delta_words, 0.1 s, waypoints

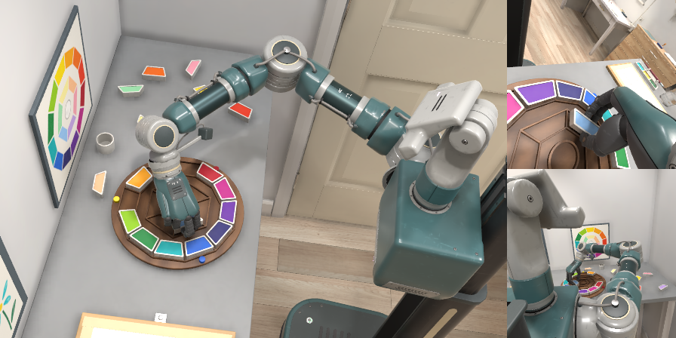R -21 1139 685, 1 100 -1, 48 -1 -88, 20, tips 16 27 124, 24 62 125, 7 61 125, -10 42 56, -22 42 51. Base. Camera 1181, 9 80 59, 99 -11 0

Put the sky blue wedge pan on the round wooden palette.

R down 7 tipaway 0 close 14t501517496i499493498m499490496r500500500l501500501 B501501500
